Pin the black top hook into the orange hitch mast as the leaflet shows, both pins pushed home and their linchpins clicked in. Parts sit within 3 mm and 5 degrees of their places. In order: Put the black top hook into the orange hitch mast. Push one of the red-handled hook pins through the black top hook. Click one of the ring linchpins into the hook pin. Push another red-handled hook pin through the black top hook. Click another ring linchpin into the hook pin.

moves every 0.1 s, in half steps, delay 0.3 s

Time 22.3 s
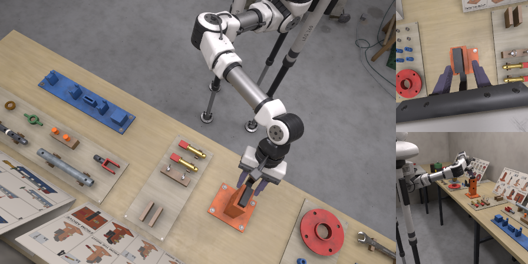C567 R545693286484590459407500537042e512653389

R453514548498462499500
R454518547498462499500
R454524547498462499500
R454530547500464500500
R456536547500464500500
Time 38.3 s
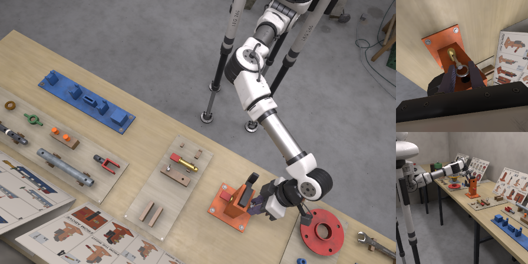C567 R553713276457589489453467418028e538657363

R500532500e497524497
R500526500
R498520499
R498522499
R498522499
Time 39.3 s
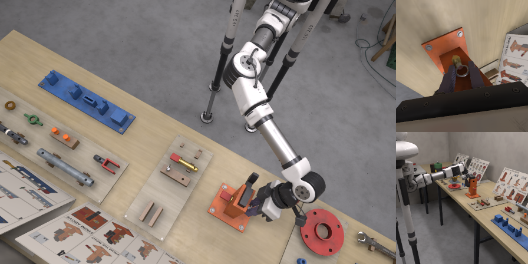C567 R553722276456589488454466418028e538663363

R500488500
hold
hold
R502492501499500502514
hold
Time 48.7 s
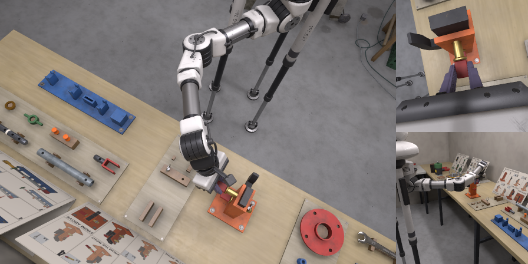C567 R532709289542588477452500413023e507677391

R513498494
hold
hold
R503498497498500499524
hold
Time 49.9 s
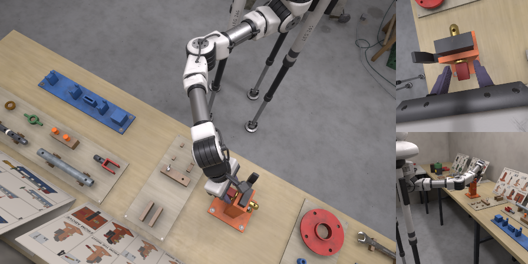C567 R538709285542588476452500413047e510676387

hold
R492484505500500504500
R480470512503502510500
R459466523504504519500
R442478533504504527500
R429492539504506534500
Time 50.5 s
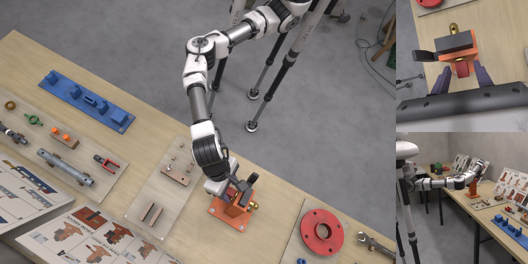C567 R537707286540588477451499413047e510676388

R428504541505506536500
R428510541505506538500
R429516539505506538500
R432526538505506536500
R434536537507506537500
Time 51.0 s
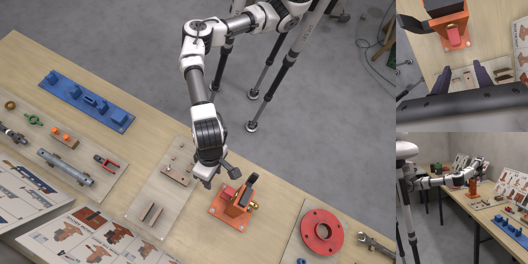C567 R521704295514597479449489415047e506666395

R435548535507506537500e489498528
R438558534505506536500e489506524
R442566533505508536500
R445564530503506536500
R456552524503504527500
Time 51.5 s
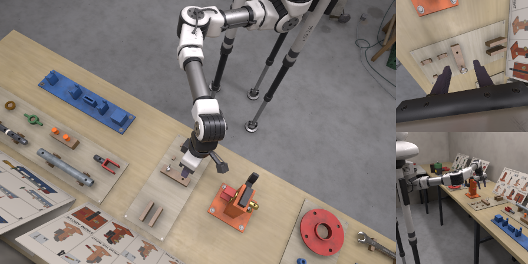C567 R503713305480597483450476417047e502662403

R470536516504504519500
R486518509503502510500
R497506503500500504500
hold
hold
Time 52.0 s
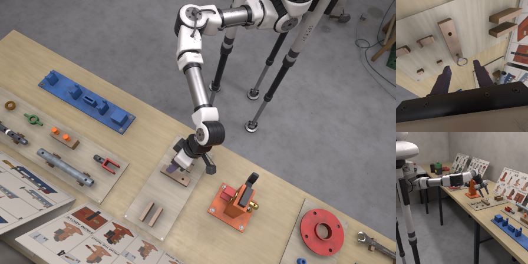C567 R492727311457589488454467418047e500664407

R494512498
R487524495
R485530494500498500500
R487528495
R489526496
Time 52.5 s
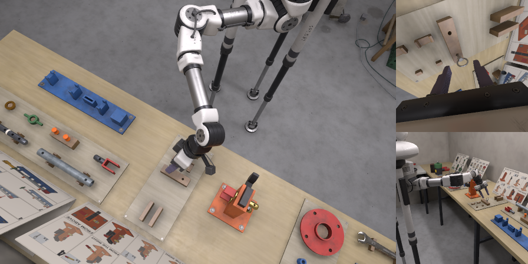C567 R491729311456589488454466418047e500664407

R489522496
R493514497
hold
hold
R502498501500500500460
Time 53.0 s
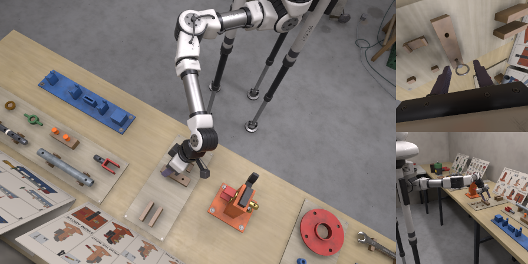C567 R488735310456589487455466418047e500668406

R500500500500500500460
R500500500500500500460
hold
R500500500500500500460
R500500500500500500471
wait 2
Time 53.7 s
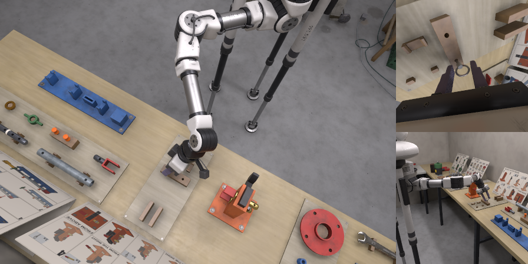C567 R487736310456589487455466418029e500668405

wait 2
R500478500
R500456500
R503438499
R508430497501500498500
R517412489
R527400487
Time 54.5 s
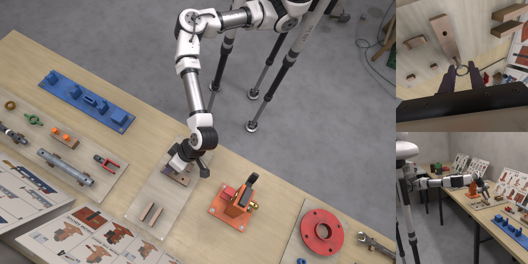C567 R487733310456589487455466418028e500666406

R538394480500502500500e521454480
R545398477e525460469
R561410470e531458463
R572420463e538462452
R583432457e544468446
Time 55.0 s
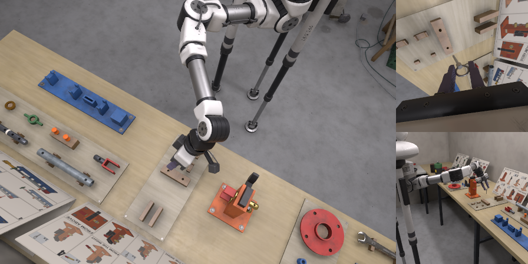C567 R493708307457589487454466418028e503655404

R588440455
R591446454
R593446454
R593450454
R593456452
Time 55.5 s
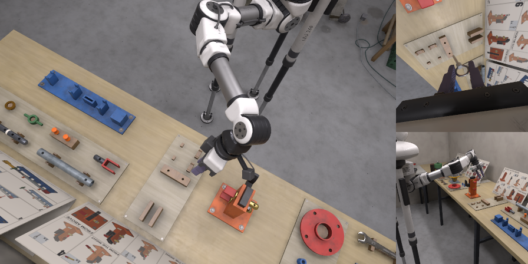C567 R512688297457589488454466418028e514646391

R597470449
R600488446
R592508450
R579526457
R549546474
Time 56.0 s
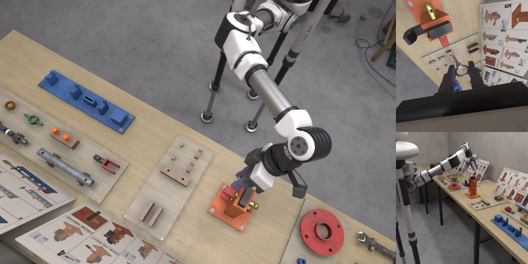C567 R536676285457589488454466418028e531640375

R522558487
R503558497
R500546500
R497526501
hold
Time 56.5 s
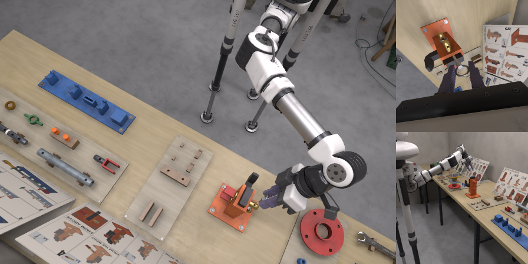C567 R553684276456589488454466418028e543645365

hold
hold
R500508500
R502518501500498500500
R500522500
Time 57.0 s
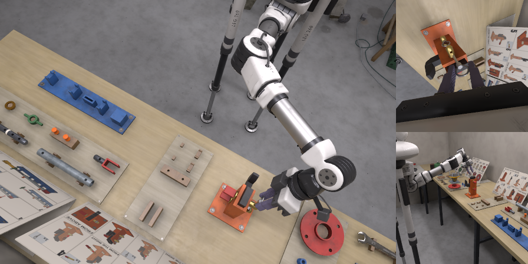C567 R553690276456589488454466418028e541648365

R500520500
R500522500
R501524498
R501532498
R500536500
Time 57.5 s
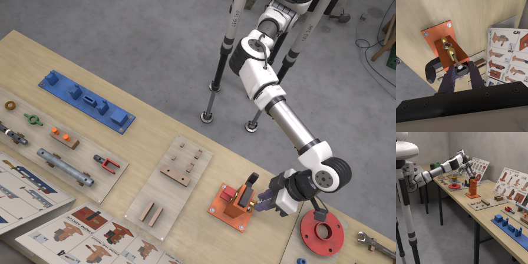C567 R553695276456589487455466417028e540649365

R500532500
R500526500
R498522499
R498520499
R498522499
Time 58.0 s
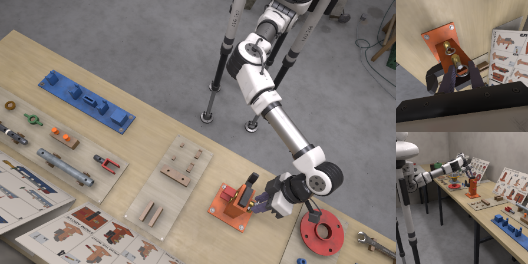C567 R553703276457589487455466417028e539653364

R498518499
R498512499503500499500
R500502500
R500496500
R502488501
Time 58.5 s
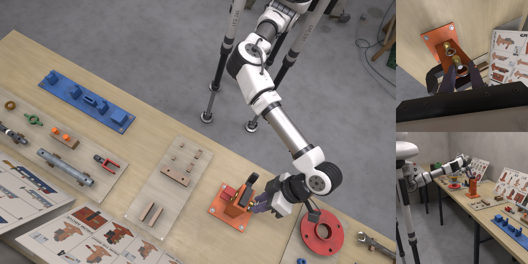C567 R553703276456589487455465418028e539654364

hold
hold
R502490501499500502514
hold
hold
hold
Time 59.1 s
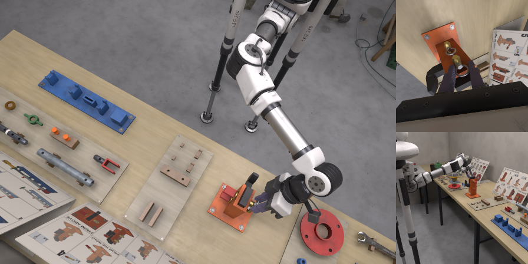C567 R553703276457589488455467417028e539653364

hold
hold
hold
hold
R506484500
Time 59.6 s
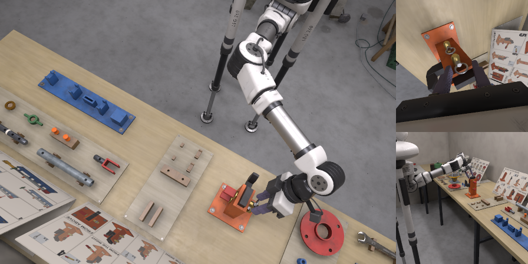C567 R553701276456589488455466417042e540652364

R515464506499500497540
R529448526496498494540
R537444549492496493540e467472530
R541450572489494489540e445474547
R542462585486494486540e435478558
R541468589487492484530
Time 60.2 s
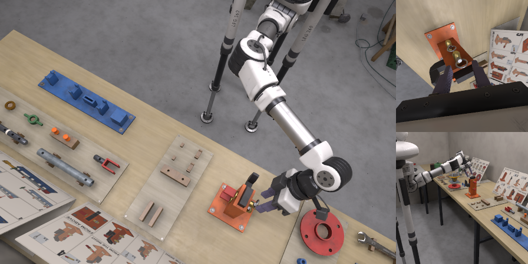C567 R557695278458590486455466417042e539649366

R539472583489492485500
R529480565492494488500
R519488544495498492500
R511494521
hold
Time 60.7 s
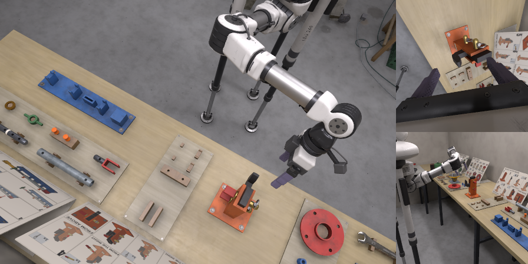C567 R567685299469591473456461419100e524643380

R502500501500500500500
hold
hold
hold
hold
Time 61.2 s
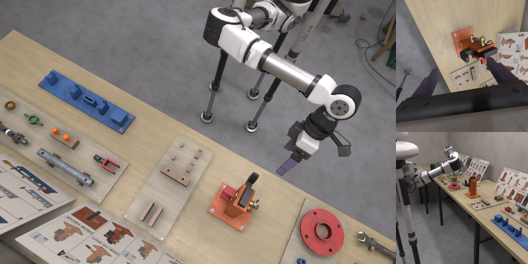C567 R570683304473592471456461419100e521643383

hold
hold
hold
hold
hold
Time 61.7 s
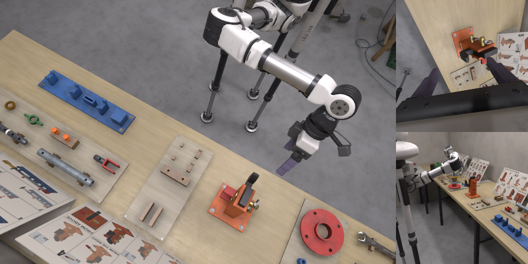C567 R570683304473592470456461419100e521643383

hold
hold
hold
hold
hold
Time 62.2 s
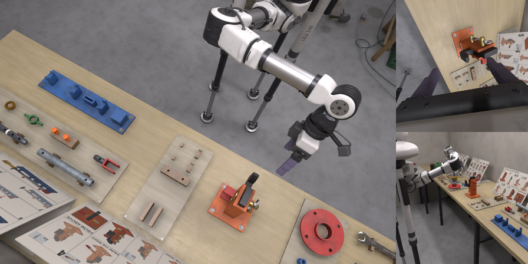C567 R570683304473592470456461419100e521643383

done
